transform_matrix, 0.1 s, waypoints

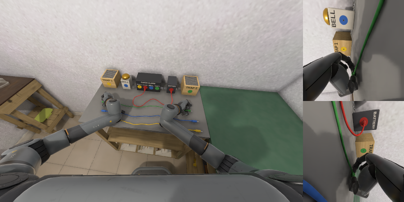R 498 -260 857, -11 -75 -65, 95 -27 16, 1, tips 17 34 107, 25 58 109, 6 44 65, -13 42 58. L 581 342 857, 10 75 -65, -99 0 -16, 1, tips 17 -34 107, 25 -58 109, 6 -44 65, -13 -42 58. Camera 125 -1 1447, 62 -1 -79, -1 -100 0
right matrix: 0.294 0.950 -0.107 0.498 0.604 -0.272 -0.749 -0.260 -0.741 0.155 -0.653 0.857; gripper: 0.001; thumb: 0.017 0.034 0.107; index: 0.025 0.058 0.109; middle: 0.006 0.044 0.065; ring: -0.013 0.042 0.058
left matrix: 0.124 -0.987 0.105 0.581 -0.661 -0.004 0.750 0.342 -0.740 -0.163 -0.653 0.857; gripper: 0.001; thumb: 0.017 -0.034 0.107; index: 0.025 -0.058 0.109; middle: 0.006 -0.044 0.065; ring: -0.013 -0.042 0.058

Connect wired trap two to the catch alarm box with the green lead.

right matrix: 0.292 0.950 -0.114 0.498 0.603 -0.275 -0.748 -0.260 -0.742 0.150 -0.653 0.864; gripper: 0.000; thumb: 0.021 0.054 0.096; index: 0.023 0.038 0.095; middle: 0.006 0.045 0.064; ring: -0.013 0.042 0.057
left matrix: 0.129 -0.987 0.096 0.581 -0.661 -0.013 0.750 0.340 -0.739 -0.161 -0.654 0.863; gripper: 0.000; thumb: 0.021 -0.054 0.096; index: 0.023 -0.038 0.095; middle: 0.006 -0.045 0.064
